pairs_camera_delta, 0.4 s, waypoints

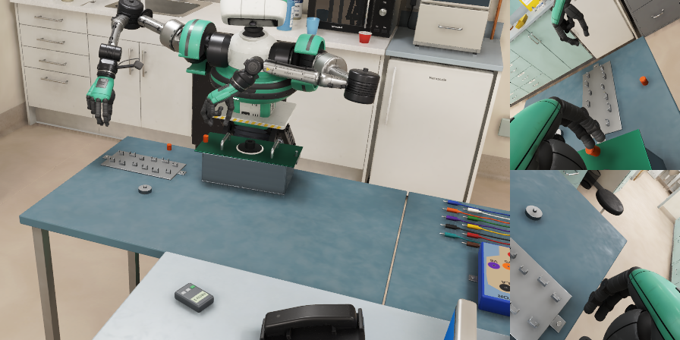R -488 -165 1996, -6 89 45, -14 44 -89, 25, tips 15 27 124, 24 67 126, 6 67 125, -10 40 66, -21 39 59. L -117 -156 1940, -6 90 44, 100 6 2, 31, tips 15 -24 125, 24 -70 125, 6 -70 126, -10 -40 66, -22 -39 60. Base. Camera 1750, 6 -89 -45

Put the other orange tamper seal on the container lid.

R: position x=-22 y=-2 z=+6 rotation rx=-0.5 ry=+4.0 rz=+1.5 grip=+1 thumb thumb_x=+0 thumb_y=+0 thumb_z=+0 index index_x=+0 index_y=+0 index_z=+0 ring ring_x=+0 ring_y=+0 ring_z=-1 little little_x=+0 little_y=+0 little_z=+0 | L: position x=-90 y=-32 z=+51 rotation rx=-0.7 ry=+14.9 rz=+7.6 thumb thumb_x=+0 thumb_y=+0 thumb_z=+0 index index_x=+0 index_y=+0 index_z=+1 middle middle_x=+0 middle_y=+0 middle_z=+0 ring ring_x=+0 ring_y=+0 ring_z=-1 little little_x=+0 little_y=+0 little_z=+0 | base forward=+0 left=+1 turn_left=+0.0
